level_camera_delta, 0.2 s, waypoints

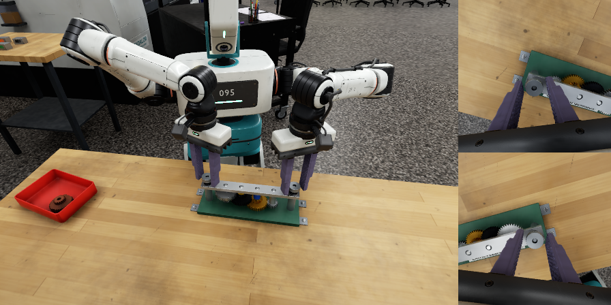R -67 473 503, 0 100 0, -83 0 55, 40. L 153 472 465, 0 100 0, -96 0 -29, 40. Base. Camera 568, -1 61 79, 100 2 0

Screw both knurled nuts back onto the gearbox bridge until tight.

R500500500500441500500 L500500500500441500500 B500500500
